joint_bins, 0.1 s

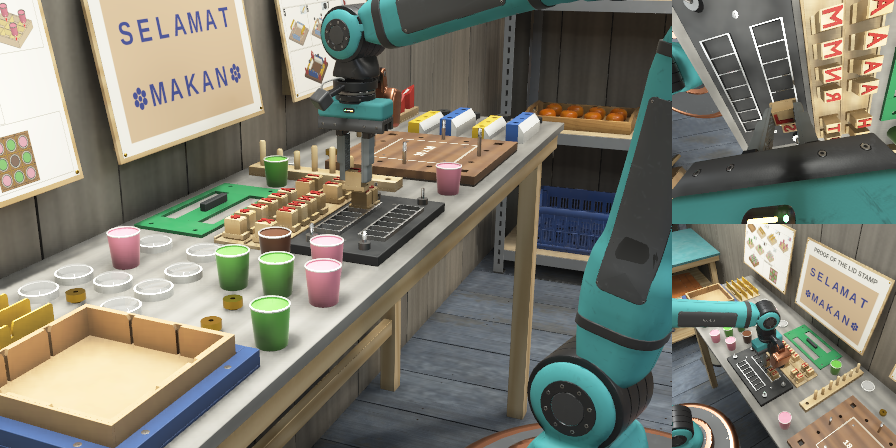R joints 18 -16 123 0 73 76, 461 -127 85, 0 0 -100, 100 -6 0, 27. Camera -34 1165 455, 36 -88 -31, -93 -38 -1

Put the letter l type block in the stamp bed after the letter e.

128 129 131 128 124 128 42
